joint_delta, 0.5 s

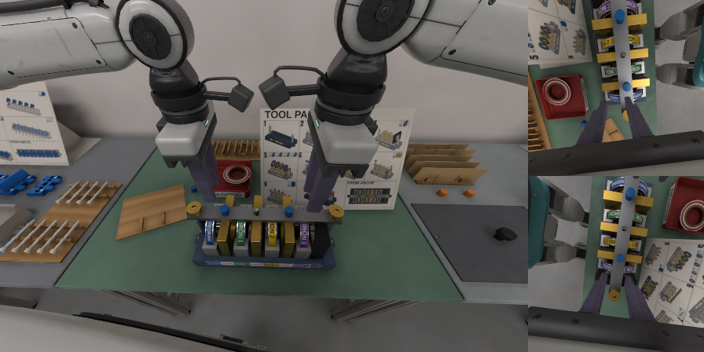R joints 107 22 -83 106 109 -98 -11, 367 -42 212, 0 0 -100, 99 14 0, 36. L joints 112 45 -92 118 110 -94 -7, 370 164 191, 0 0 -100, -98 -18 0, 36. Torso joints 358. Base. Head 10 46. Camera 149 14 479, 69 12 -72, 17 -99 0

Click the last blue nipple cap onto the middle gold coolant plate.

R507718530585526436382500 L483581473349443463336500 T499 B500500500 E500500
